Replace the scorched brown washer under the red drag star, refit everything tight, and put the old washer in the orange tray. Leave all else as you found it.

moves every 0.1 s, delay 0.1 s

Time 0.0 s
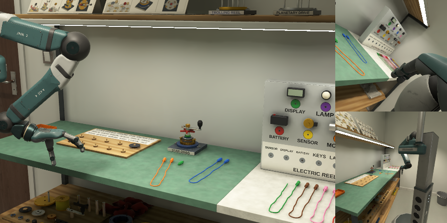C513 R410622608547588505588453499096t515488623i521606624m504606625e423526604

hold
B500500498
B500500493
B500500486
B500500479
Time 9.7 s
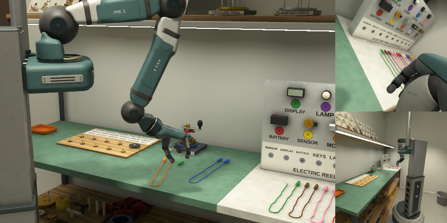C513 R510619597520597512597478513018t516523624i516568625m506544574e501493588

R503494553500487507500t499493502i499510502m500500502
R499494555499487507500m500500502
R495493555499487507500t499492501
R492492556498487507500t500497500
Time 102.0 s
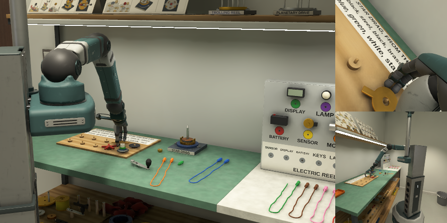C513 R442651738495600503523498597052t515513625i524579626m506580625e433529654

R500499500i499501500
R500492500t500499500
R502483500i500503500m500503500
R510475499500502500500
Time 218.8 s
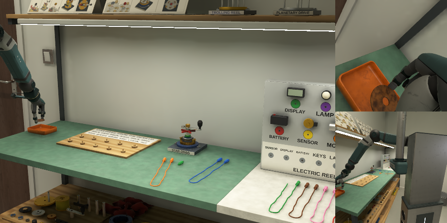C513 R330638794500600501523499597031t515515624i515578625m507544565e313521705

R501504510
hold
hold
hold
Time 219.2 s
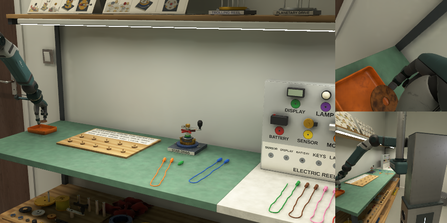C513 R331641800500600502523498597031t515515624i515578625m507544565e313528707

R499505506501499500500
R498512511
R498518508
R500520503
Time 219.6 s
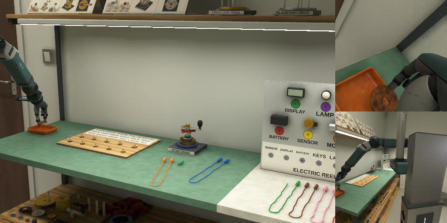C513 R330643802500600502522498598031t515515624i515578625m507544565e313533707

R500520500
R500518499t500505500i500495500
R500511499t500502500i500498500
Rt500499500i500501500
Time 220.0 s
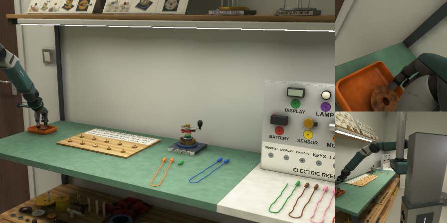C513 R330652803500600502522498598031t515515624i515578626m507544565e313542707

Rt500497500i500503500
Rt500496500i500504500
hold
Rt500497500
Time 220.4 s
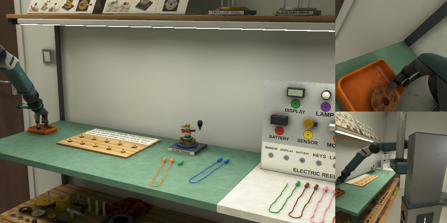C513 R330652803500600502522498598034t515513624i515580626m507544565e313543707

Ri500503500
Rt500498500
Rt500498500i500503500
hold
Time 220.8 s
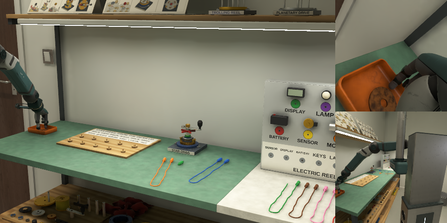C513 R330652803500600502522498598037t515511624i515582626m507544565e313543707

Ri500503499
hold
hold
hold
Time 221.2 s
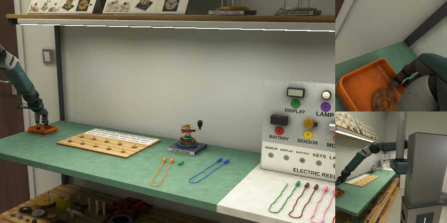C513 R330652803500600502522498598039t515510624i515583625m507544565e313543707

R500492500i500501500
R500483500
R500475499t500501500i500499501m500499503
R500469497t500494500i500505500m500499506
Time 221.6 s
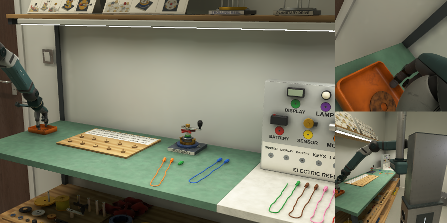C513 R330649803500600503522497597040t515510624i515584625m507544565e313539707

R498462491t500490500i500510500m500500506
R497457485m500500506
R496455482
R496457483
